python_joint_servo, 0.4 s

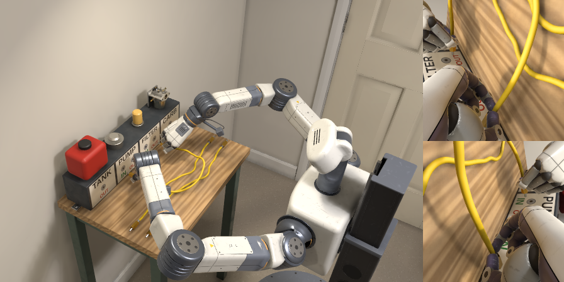R joints 108 21 -91 85 96 -52 -41, 628 47 35, 59 -2 -80, -7 99 -8, 0, tips 18 37 107, 19 54 108, 7 45 63, -10 43 56, -22 42 51. L joints -51 127 63 97 114 -51 -63, 615 234 33, 58 19 -79, -7 98 19, 0, tips 17 -40 106, 19 -54 108, 6 -45 63, -10 -43 56, -22 -42 51. Torso joints 412. Camera -158 1052 1173, 39 -65 -65, -83 -55 5
right.servo_j([1.887, 0.370, -1.582, 1.478, 1.682, -0.903, -0.707])
right.gripper.move(0.000)
right.move_thumb(0.018, 0.037, 0.107)
right.move_index(0.019, 0.054, 0.108)
right.move_middle(0.007, 0.045, 0.063)
right.move_ring(-0.010, 0.043, 0.056)
right.move_little(-0.022, 0.042, 0.051)
left.servo_j([-0.894, 2.222, 1.101, 1.687, 1.996, -0.887, -1.101])
left.gripper.move(0.000)
left.move_thumb(0.017, -0.040, 0.106)
left.move_index(0.019, -0.054, 0.108)
left.move_middle(0.006, -0.045, 0.063)
left.move_ring(-0.010, -0.043, 0.056)
left.move_little(-0.022, -0.042, 0.051)
torso.move(0.412)

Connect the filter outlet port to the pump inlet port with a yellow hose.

right.servo_j([1.891, 0.346, -1.561, 1.414, 1.711, -0.931, -0.754])
right.move_thumb(0.019, 0.046, 0.102)
right.move_index(0.020, 0.047, 0.104)
right.move_middle(0.007, 0.044, 0.063)
right.move_ring(-0.010, 0.044, 0.056)
right.move_little(-0.021, 0.042, 0.051)
left.servo_j([-0.898, 2.247, 1.115, 1.634, 2.023, -0.908, -1.130])
left.move_thumb(0.018, -0.046, 0.102)
left.move_index(0.020, -0.047, 0.104)
left.move_ring(-0.010, -0.043, 0.055)
left.move_little(-0.021, -0.041, 0.052)
